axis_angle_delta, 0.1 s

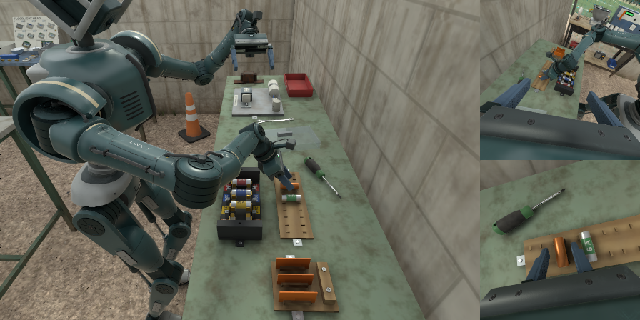R 564 -54 42, 57 0 -82, 0 -100 0, 42. L 453 193 330, 12 -86 -50, -99 -15 3, 110. Camera 437 -706 623, -3 80 -61, 100 3 -2

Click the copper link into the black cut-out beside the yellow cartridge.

right position: 0.0 0.1 -1.4; rotation: 0.24 -0.54 0.81 0.1
left position: 0.0 0.0 0.0
